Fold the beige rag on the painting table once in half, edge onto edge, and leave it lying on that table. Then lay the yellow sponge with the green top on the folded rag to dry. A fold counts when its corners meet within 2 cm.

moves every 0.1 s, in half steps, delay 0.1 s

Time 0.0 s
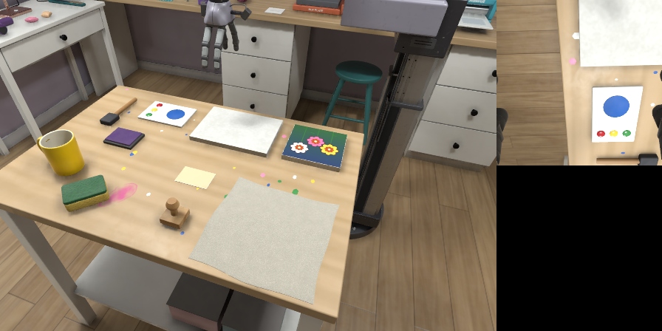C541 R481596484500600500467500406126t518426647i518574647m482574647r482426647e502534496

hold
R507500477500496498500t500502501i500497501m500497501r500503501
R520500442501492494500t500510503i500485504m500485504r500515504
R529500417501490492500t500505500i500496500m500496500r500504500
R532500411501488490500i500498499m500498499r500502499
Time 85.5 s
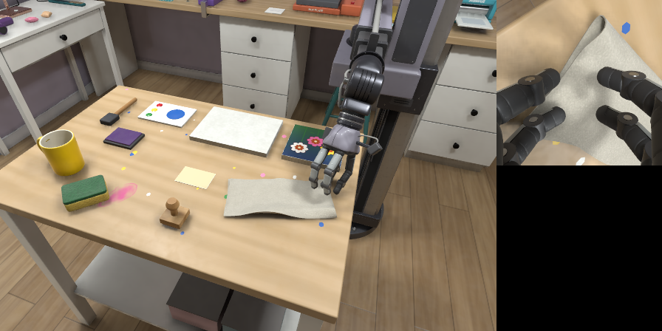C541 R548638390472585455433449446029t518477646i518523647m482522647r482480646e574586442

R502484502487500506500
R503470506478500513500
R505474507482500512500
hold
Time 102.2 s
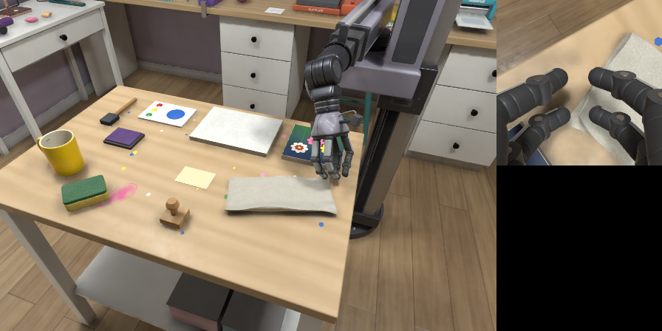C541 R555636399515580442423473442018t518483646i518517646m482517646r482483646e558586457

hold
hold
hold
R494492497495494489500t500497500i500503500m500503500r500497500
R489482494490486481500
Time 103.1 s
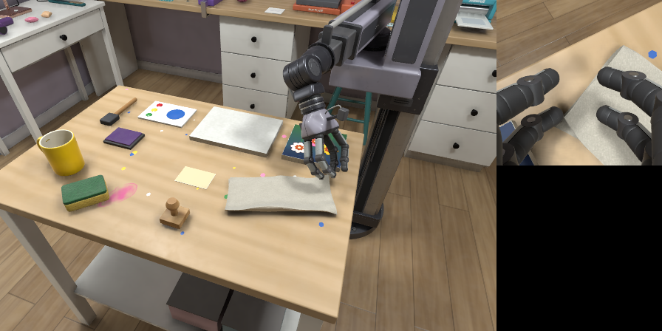C541 R552632397533575443424485436030t518477646i518523647m482523646r482477646e546586454

R476502481510494487500t500494500i500506500m500506500r500494500
R484506482511494491500t500497500i500503500m500503500r500497500
R490512487515496496500t500494500i500506500m500506500r500494500
R491518489516496500500t500498500i500503500m500503500r500497500
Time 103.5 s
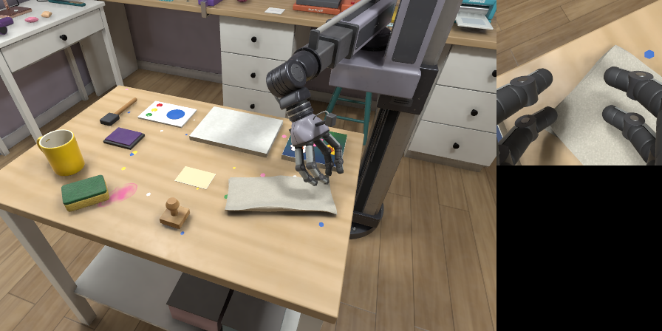C541 R548632394542576450427496432041t518471646i518528647m482528647r482472646e537586446

R499522494515498506500t500496500i500505500m500505500r500495500
R504524501517500512500t500497500
R509522505514500514500
R508518503513500512500
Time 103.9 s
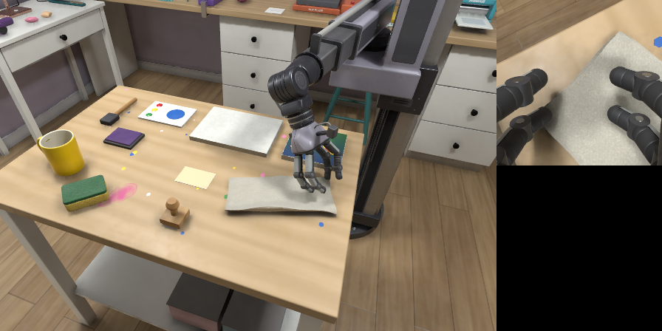C541 R548637393539583460428500431050t518467646i518533647m482533647r482467646e537586439

R506512501507500507500
hold
hold
Rr500498501
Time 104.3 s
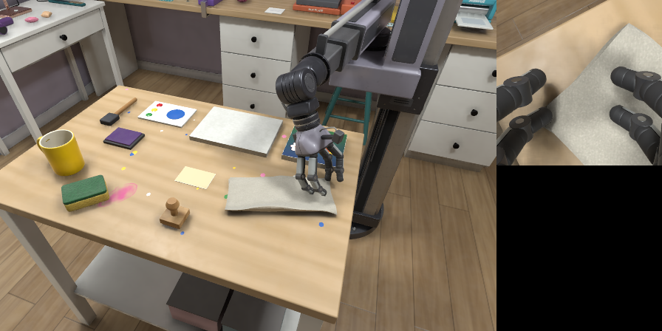C541 R549639394535587464428500431051t518466646i518534647m482535646r482468646e540586437

Rt500502500i500498500m500498500r500501501
R496502498t500503500i500495499m500495500r500504500
R495502495t500509498i500486497m500486498r500513498
R493502495500500500500t500519495i500473492m500472492r500528492
R495502495t500522494i500470490m500468490r500532490
R495500495t500522492i500472488m500470488r500530488
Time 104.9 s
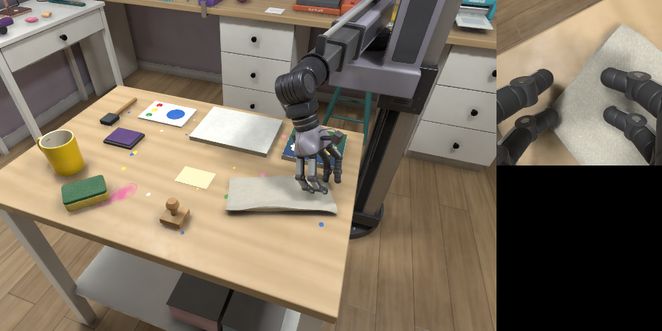C541 R548639393534587464428500431028t518476644i518520644m482524644r482478644e540586437

R495498495t500492504i500514506m500512506r500486506
R495500495m500517508r500481508
R497500496t500490505i500518508m500517508r500481508
R497500496t500498502m500507503r500490504
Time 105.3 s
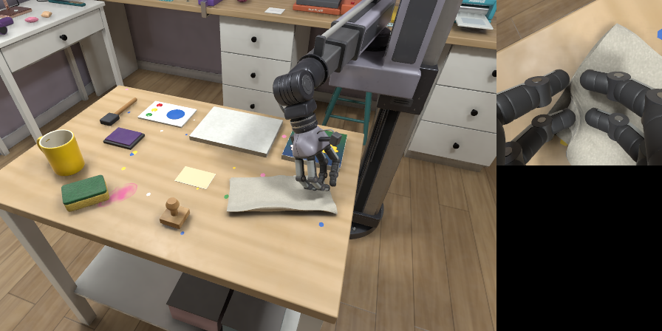C541 R547639392535587464428500431017t518481645i518515644m482517644r482485644e539586436

R495502495i500499501m500501502r500497503
R495504493t500502500i500497500m500498500r500501501
R493504493t500509497i500487496m500488496r500512496
R493504491500500502500t500505500i500496500m500498501r500499501
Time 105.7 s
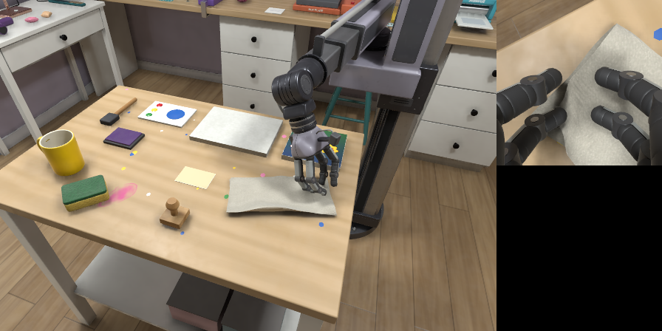C541 R546639392535587464428501431025t518479647i518520646m482517646r482481646e538586435

R493502491t500505499i500493498m500494499r500507499
R495500493t500512495i500483493m500484493r500517494
R495500493t500502501i500500502m500502503r500495503
R497500496t500505499i500493498m500493498r500506499
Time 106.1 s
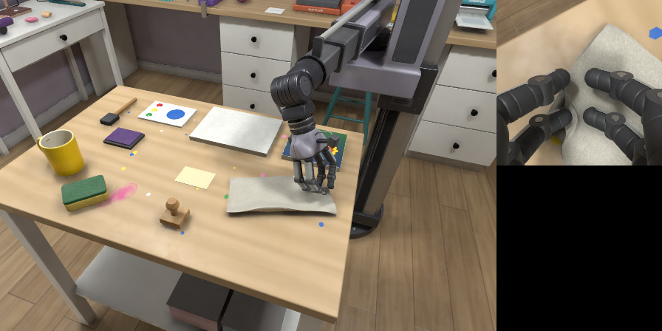C541 R545639391534587465428501431005t518488644i518509644m482508643r482488643e537586434

Rt500495503i500508504m500508503r500493503
Rt500503499i500494498m500495499r500505500
Rt500496502i500507503m500507504r500497504
Ri500505502m500508504
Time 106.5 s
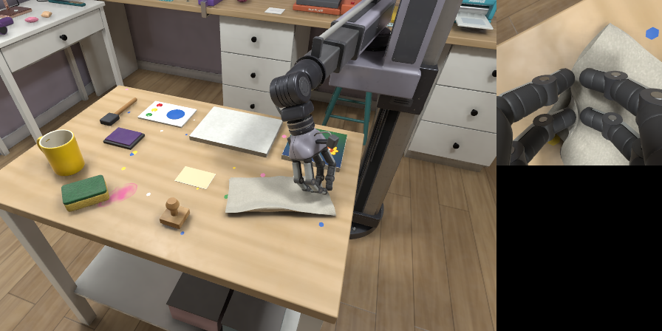C541 R545639390534587464428500431001t518490645i518507644m482507644r482489644e537586433

Rm500509503r500496504
R499502496m500510504r500494504
hold
R499500494498500500500m500510504r500492504
Rm500511504
Rm500512504r500491505
R499500494498500500500r500491505
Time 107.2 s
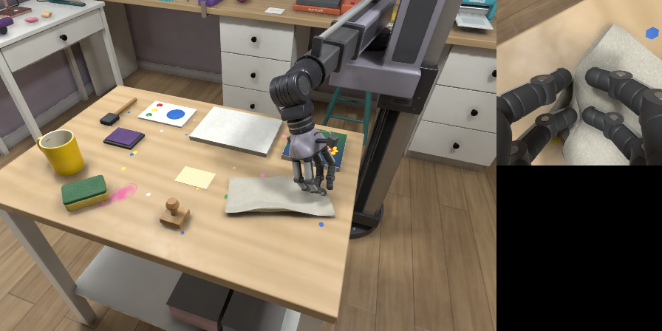C541 R545639391534587464428500431010t518487647i518513647m482511646r482490646e537586434

Rm500513504r500490505
Rr500489505
Rm500512504r500488505
Rm500512504
Rm500513504r500487505
hold
Rr500486505
Rm500513504r500485505
Rt500497500i500503500m500517504r500482505
R502502496r500481505
R504502497m500518504r500480505
R506502499t500497500i500504500m500521504r500476504
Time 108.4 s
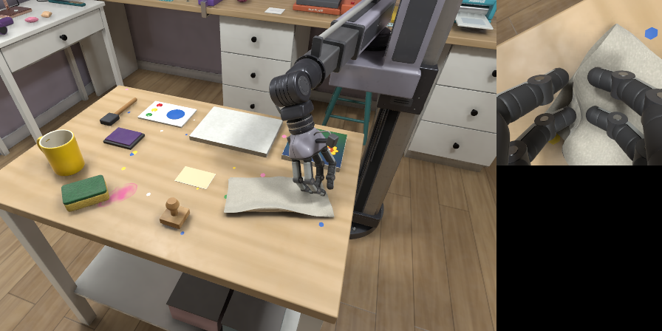C541 R545639391534587464428500431015t518484647i518515647m482514646r482489645e537586434

R506502499t500498500i500503500r500475504
R508500501t500495500i500505500m500524503r500470504
R508500501t500498500i500502500m500522504r500473504
R506500501t500494500i500506500m500526503r500469503
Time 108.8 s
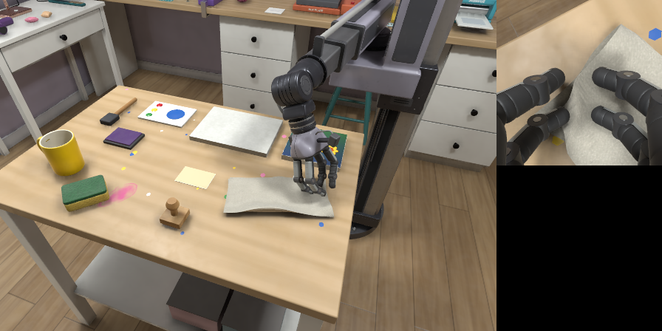C541 R546639391534587464427500431023t518480647i518519647m482520646r482482645e538586434

R506502501t500497500i500503500m500523503r500472503
R506502501t500494500i500506500m500526502r500469502
R506502501t500497500i500503500m500523502r500473502
R506502501t500494500i500506500m500526501r500470501
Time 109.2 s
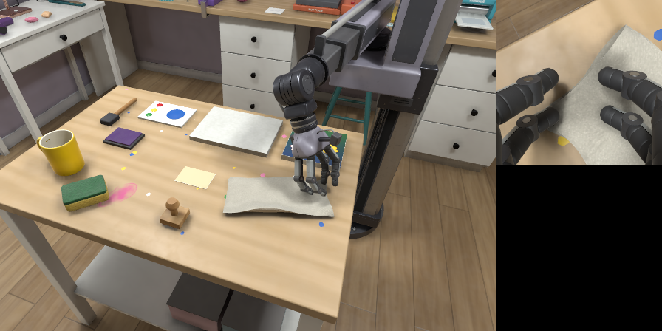C541 R547639392534587464427500431033t518475647i518524647m482527646r482473646e539586435

R506502503t500497500i500504500m500524501r500472501
R506502503t500494500i500506500m500527500r500468500
R506500503t500497500i500503500m500525501
R507500505t500495500i500506500m500528500r500465499
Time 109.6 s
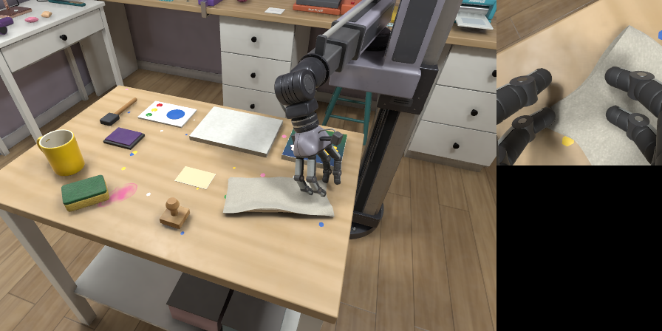C541 R547639393534587464428500431044t518469647i518530647m482533646r482469645e539586436

R507500507m500524500
Rm500520500r500475499
Rm500509500r500490500
Rm500503501r500503501
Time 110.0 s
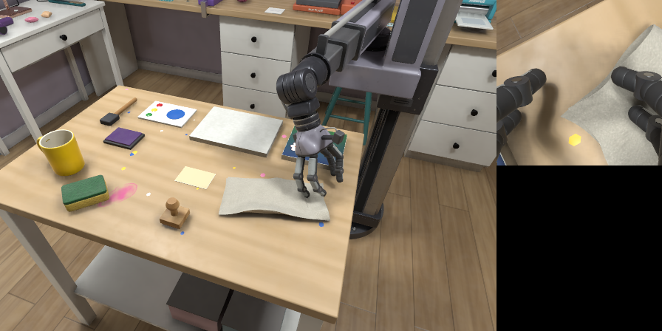C541 R548639394534587463428499431052t518466647i518534647m482553646r482438645e540586437

R500498500499500496500m500496501r500510502
R499488504491500491500m500492502r500516503
R503474508482502486500m500488502r500519502
R510466517473504492500m500486500r500518500
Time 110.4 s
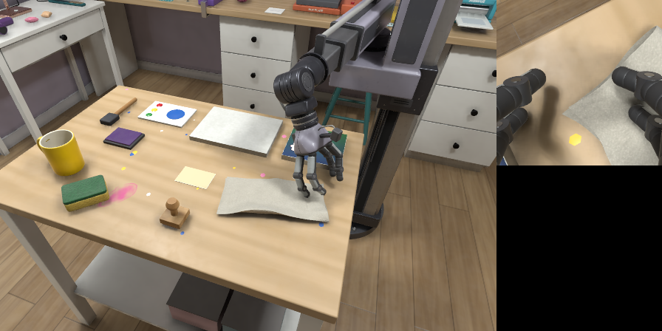C541 R548638394537584460427499431052t518466647i518534647m482550647r482448647e539586439

R517468522470506500500m500488499r500514499
R514480518479506503500m500491499
R505492507
R500500500498500500500r500502500
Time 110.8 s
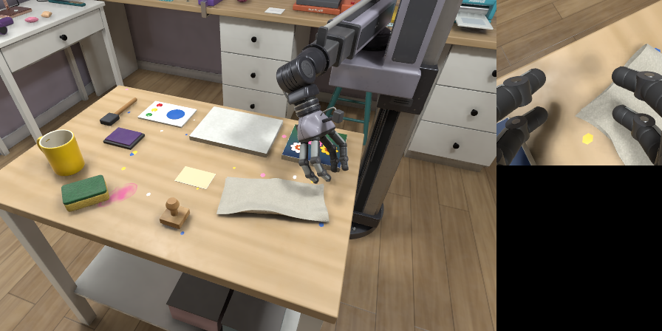C541 R551632397536576445425488435053t518466647i518535647m482536647r482464647e542586451

hold
R500500500
R500492500e500492500
R500478500e500478500
R500460500e500464502
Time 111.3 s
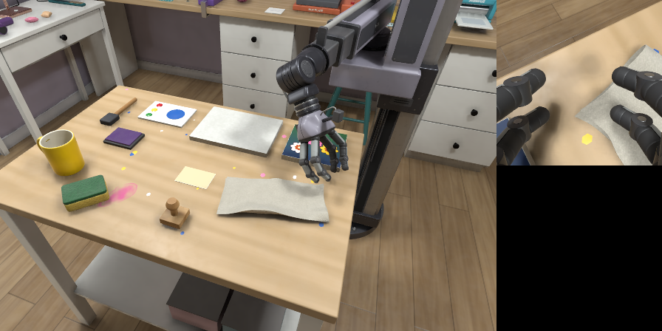C541 R551632397536575445425489435053t518466647i518535647m482535647r482465647e542585452

R500448500e498454504
R500438500e497452506
R500440500e497454506
R500446500e500454502
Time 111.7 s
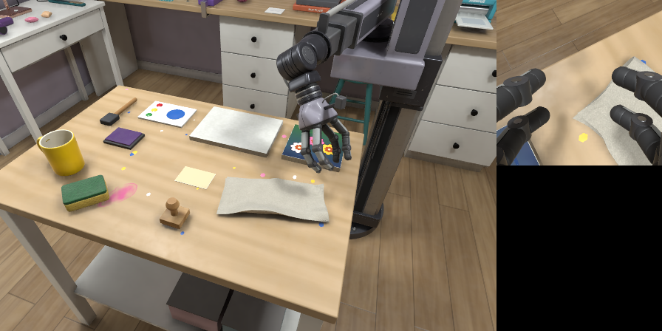C541 R551622397537574444425488435053t518466647i518535647m482535647r482465647e542577452

R500446500e500454500
R500446500e500454500
R500448500e500454500
R500456500e502454496
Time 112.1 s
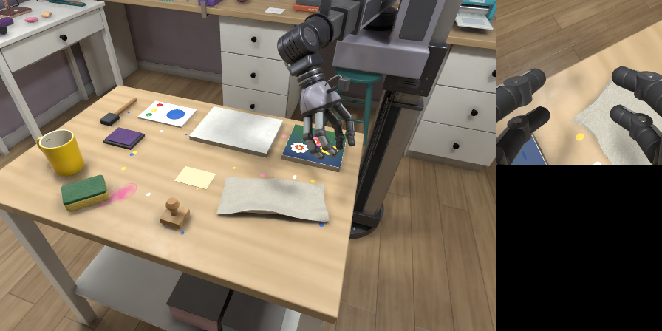C541 R551612397537574444425488435053t518466647i518535647m482535647r482465647e542567452

R500472500e502466496
hold
hold
hold
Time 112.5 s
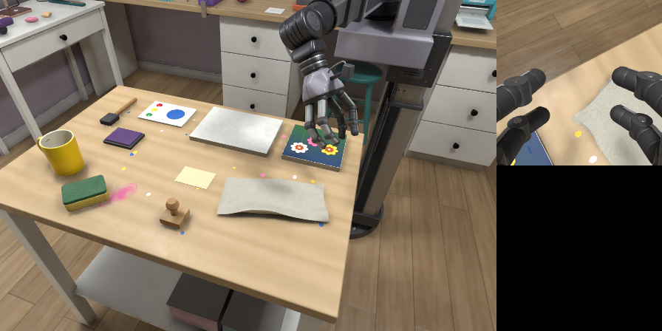C541 R551606397536575445425489435053t518466647i518535647m482535647r482465647e542560452

hold
R456508496501492510500t500498500i500501500m500501500r500499500
R412516493502484518500t500497500i500503500m500502500r500498500
R391520488503478523500
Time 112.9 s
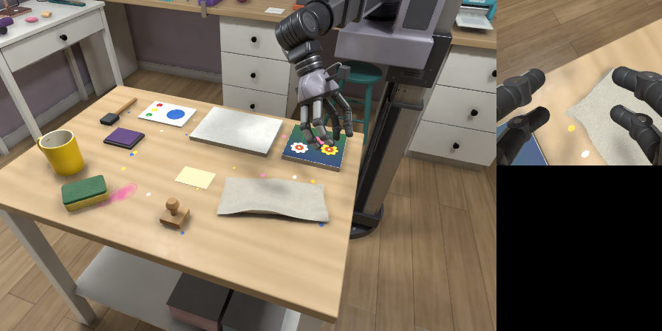C541 R545607397535577447428485432054t518465647i518535647m482535647r482465647e540560451

R392518490505478523500t500498500m500502500r500498500
R392518490505478523500t500498500i500502500m500502500r500498500
R394518490503478521500t500498500i500503500m500503500r500497500
R390518490503478521500t500498500
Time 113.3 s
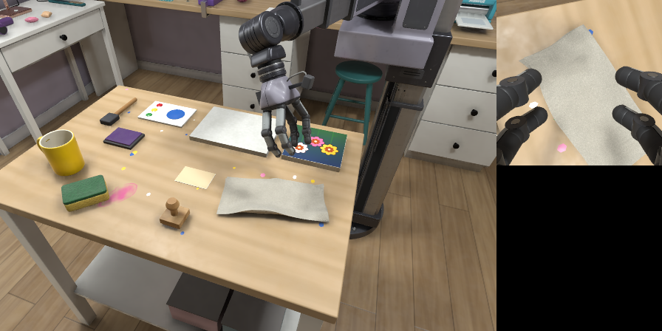C541 R523611395530584454443477421059t518462647i518537647m482538647r482463647e522560443

R394518490506478519500t500498500m500503500r500497500
R394516490508476519500t500498500i500502500
R394514490508476519500t500497500i500502500m500502500r500497500
R392514490506476519500i500502500m500502500
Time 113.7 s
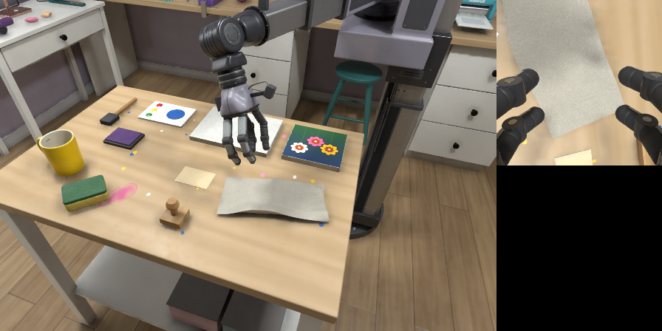C541 R500615393526589462461474412064t518460647i518540647m482540647r482460647e503560436

R392512492506476519500t500498500i500503500m500503500r500497500
R394512490508476519500m500502500r500498500
R396512491508476517500t500498500i500503500m500503500r500497500
R397512489508474517500t500498500r500498500
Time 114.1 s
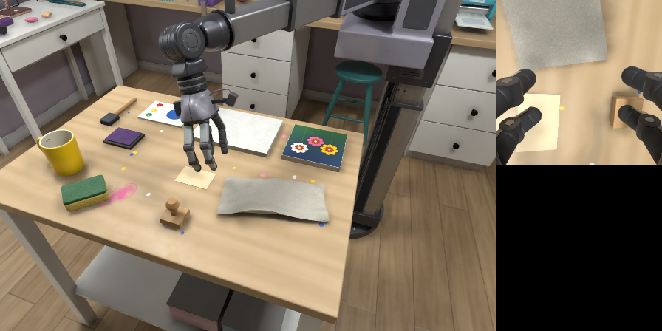C541 R477617391520593470481474405069t518458647i518543647m482543647r482457647e485560428

R392510490508474517500t500497500i500503500m500503500r500498500
R388508490508474515500i500502500r500498500
R392508490510474513500t500497500i500503500m500502500r500497500
R394508490510474513500i500502500m500502500r500498500
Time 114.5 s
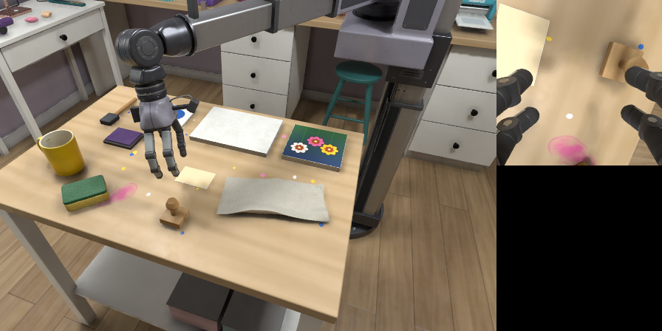C541 R454619389514597479502479402074t518455647i518545647m482545647r482455647e467560420

R394506490510474515500t500498500i500503500m500503500r500497500
R390504490510474513500i500502500m500502500r500498500
R391504488510474513500t500498500i500503500m500503500r500497500
R392504490511474511500t500498500i500502500
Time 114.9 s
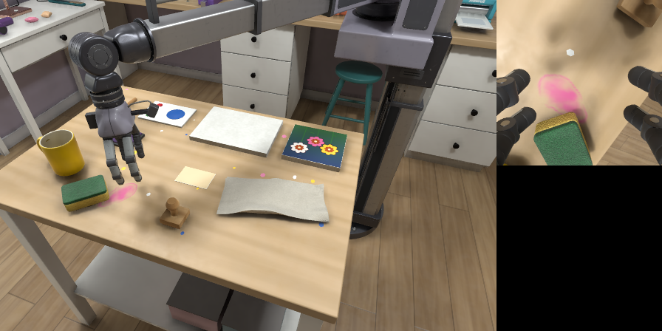C541 R432621388508599489522487403079t518453647i518548647m482548647r482452647e448560412

R396504491511474511500t500497500i500502500m500503500r500498500
R394502490511474509500
R404502492511476509500r500499500
R438500496507484507500i500501500
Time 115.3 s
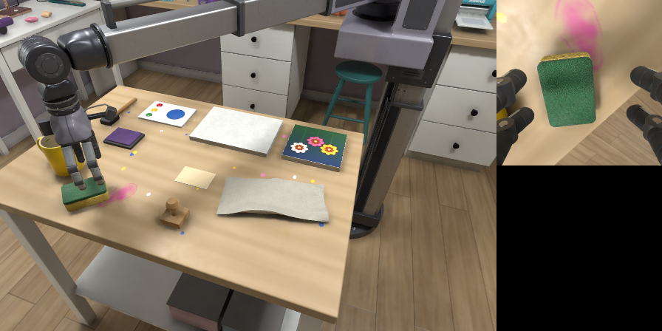C541 R409621386502600497541497409084t518450647i518550647m482550647r482450647e430560404

hold
R500498500
R502498500500500500500
R500500498
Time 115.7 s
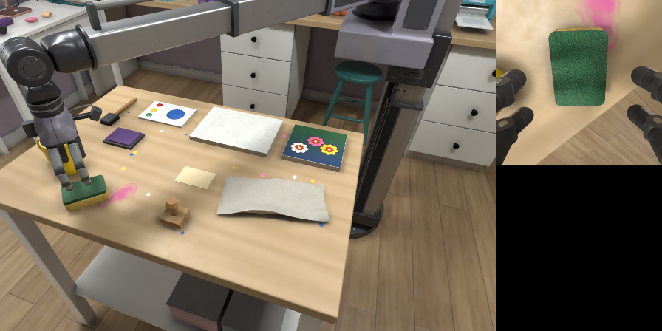C541 R404621386500600500546500411084t518450647i518550647m482550647r482450647e423560402

R500502500
R500510500e500510500
R500526500e500526500
R500542498e500538498
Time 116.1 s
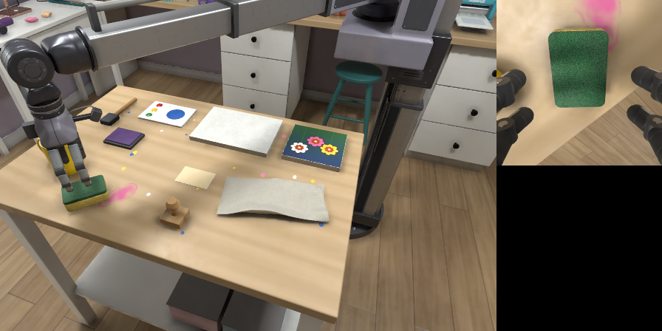C541 R404623386500600500546500411084t518450647i518550647m482551647r482450647e423561402

R500554498e500546498
R500560500e500548500
R500560500e500546500
R500556500e500546500
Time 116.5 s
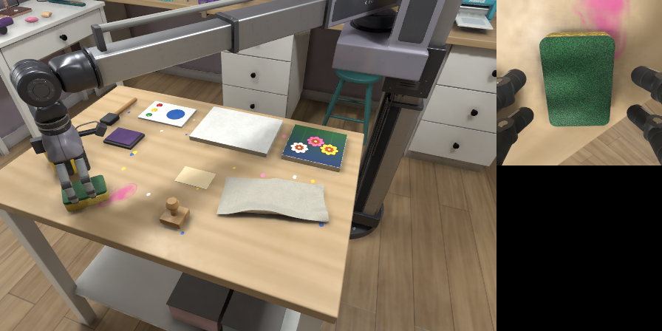C541 R404632385500600500546500411084t518450647i518550647m482551647r482450647e423570401

R500544500e500544500
R500526500
hold
hold
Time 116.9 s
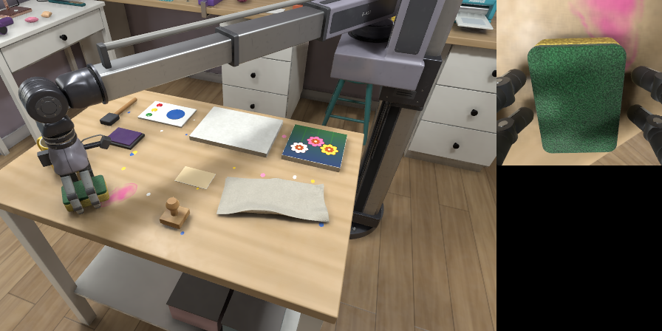C541 R404640385500600500546500411084t518450647i518550647m482551647r482450647e423578402

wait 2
Rt500503500i500498500m500498500r500502500
Rt500509500i500492500m500492500r500508500
Rt500512500i500488500m500489500r500511500
Ri500488500m500489500r500512500
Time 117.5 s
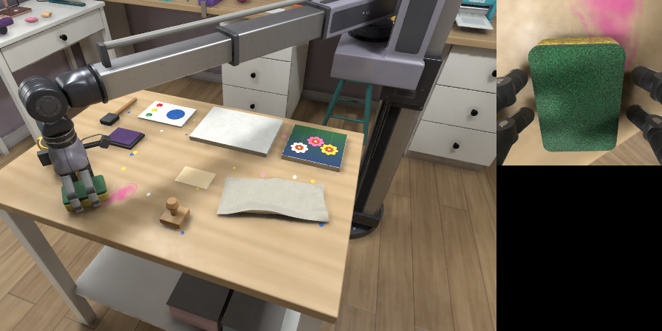C541 R404639385500600500546500411079t518453647i518548647m482548647r482452647e423578402

Rt500506500i500495500m500495500r500505500
Rt500504500i500495500m500495500r500505500
Rt500500499i500499500m500499500r500501500
Rt500504499i500492499m500493499r500507499
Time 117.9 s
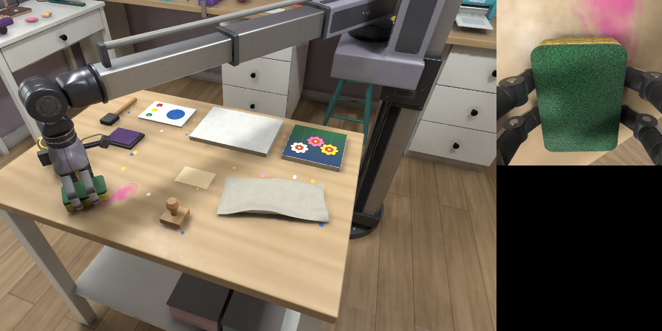C541 R404639385500600500546500411060t518462647i518539647m482539647r482462647e423578402

Rt500508499i500487498m500487498r500513498
Rt500510499i500484497m500484497r500516497
Rt500510498i500486497m500485497r500515497
Rt500508499i500489498m500489498r500511498
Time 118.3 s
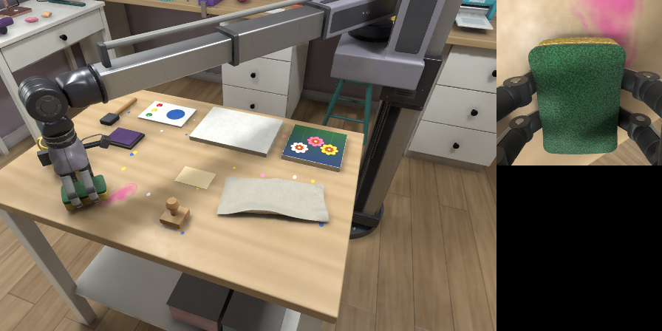C541 R404639385500600500546500411048t518467646i518531646m482532646r482468646e423578402

Rt500506500i500493500m500494500r500507500
Rt500504500i500496500m500496500r500505500
Rt500503500i500497500m500497500r500504500
Rm500497500r500504500
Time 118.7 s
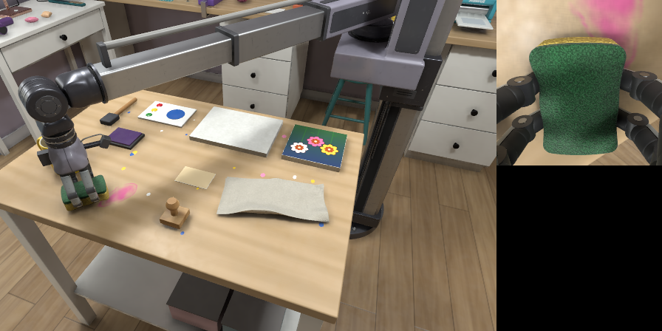C541 R404639385500600500546500411046t518469646i518530646m482531646r482469646e423578402

R500498500t500502500i500497500m500498500r500503500
R500490500t500502500i500497500r500503500e500490500
R500476500t500502500i500497500e500476500
R500458500m500497499r500503499e500462500
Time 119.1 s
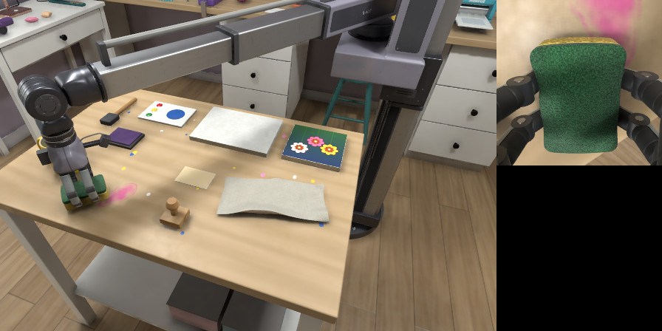C541 R404638385500600500546500411049t518468647i518532647m482533647r482468647e423577402

R500446500i500497499e500454500
R500438500t500502499r500503499e500452500
R500440500m500497500e500454500
R500440500e500454500
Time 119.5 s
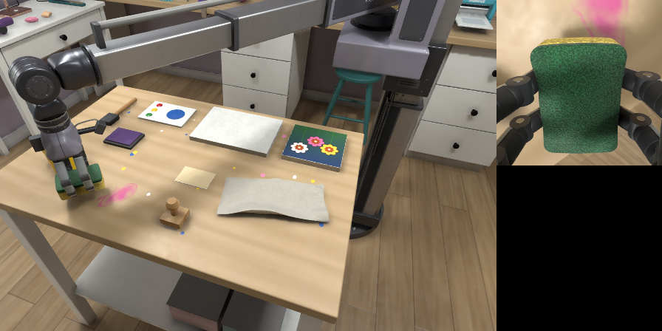C541 R404629385500600500546500411050t518467647i518533647m482534646r482467647e423568402

R500446500e500454500
R500458500e500458500
R500476500
hold
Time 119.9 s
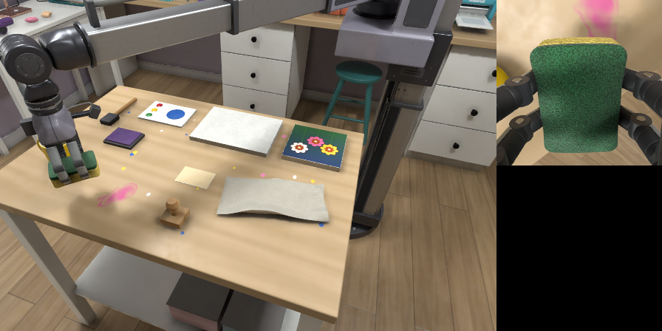C541 R404619385500600500546500411051t518467647i518534647m482535647r482467647e423558401

hold
hold
hold
R544500502500506500500
R586500503500512500500
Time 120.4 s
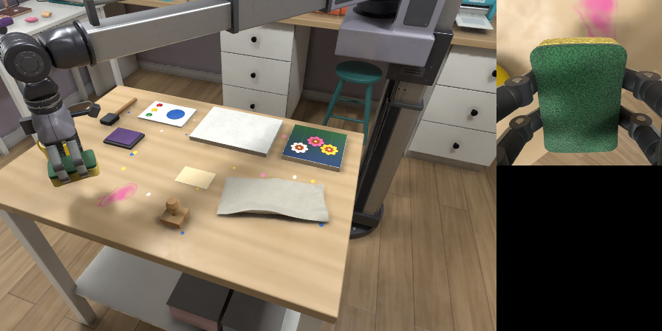C541 R404619385500600500546500411051t518467647i518534647m482535647r482467647e423558402

R613498502500516500500
R609500502500516500500
R607502502500516500500
R607500502500514500500
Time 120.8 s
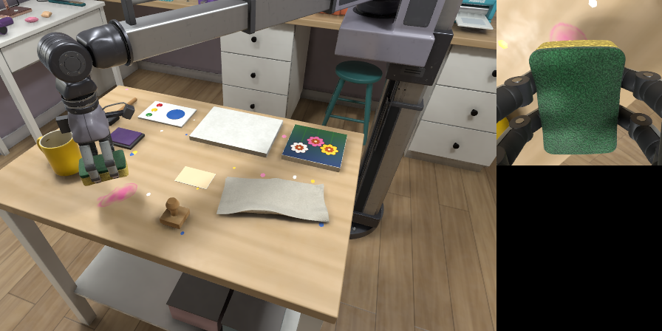C541 R424619386500600500537500407051t518467647i518534647m482535647r482467647e442558403

R608500504500516498500
R605500501500516498500
R605500501500514500500
R607500502500514500500
